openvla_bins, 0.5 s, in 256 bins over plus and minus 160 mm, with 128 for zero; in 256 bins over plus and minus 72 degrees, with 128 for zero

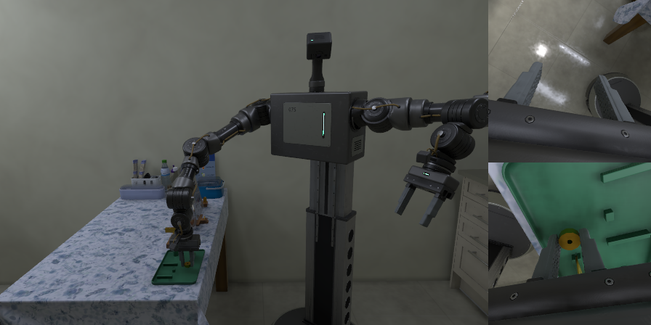R -224 399 1269, 3 94 35, -100 1 7, 26. L 422 133 805, -46 89 5, -31 -21 93, 70. Base. Camera 705, -3 -97 -23

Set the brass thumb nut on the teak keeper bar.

181 89 167 120 105 118 0 128 128 128 128 128 128 162 128 128 128
